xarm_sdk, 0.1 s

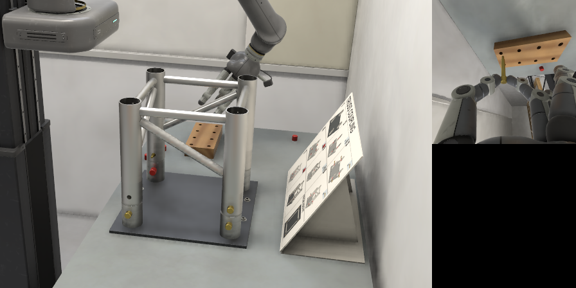R 413 421 141, -51 11 -85, -24 -97 2, 9, tips 0 -18 175, 30 107 171, 0 14 177, -30 104 173. Base. Camera 629 -1359 775, -12 91 -41, 99 15 4
arm.set_servo_cartesian([412.8, 421.1, 140.6, 178.6, 31.2, -14.4])
arm.set_gripper_position(50)
arm.move_thumb(0.0, -17.8, 174.6)
arm.move_index(30.3, 106.9, 170.6)
arm.move_middle(0.0, 14.4, 177.0)
arm.move_ring(-30.3, 103.9, 172.7)
base.move(0.0, 0.0, 0.0)

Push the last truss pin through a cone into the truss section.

arm.set_servo_cartesian([445.7, 383.4, 148.3, 182.8, 30.0, -7.7])
arm.set_gripper_position(0)
arm.move_thumb(0.0, 4.2, 164.6)
arm.move_index(30.3, 101.9, 173.6)
arm.move_middle(0.0, -19.6, 159.0)
arm.move_ring(-30.3, 102.8, 173.4)
